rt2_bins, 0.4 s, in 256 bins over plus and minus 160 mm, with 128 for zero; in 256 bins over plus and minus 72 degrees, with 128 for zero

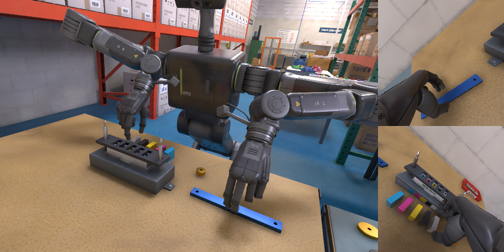R 388 -79 866, 0 0 -100, 100 0 0, 30, tips 15 16 124, 15 78 125, 7 43 74, -10 41 66, -21 39 60. L 479 283 836, 0 0 -100, -100 2 0, 33, tips 15 -23 124, 23 -71 125, 6 -71 125, -10 -40 66, -22 -39 60. Base. Camera 884 333 1161, -84 -38 -38, -44 89 9

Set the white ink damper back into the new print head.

0 128 128 104 128 128 128 184 128 131 128 128 125 128 128 128 128 128 128 128 128 128 128 128 128 128 128 128 128 167 128 128 128 128 128 128 128 128 128 128 128 128 128 128 128 128 128 128
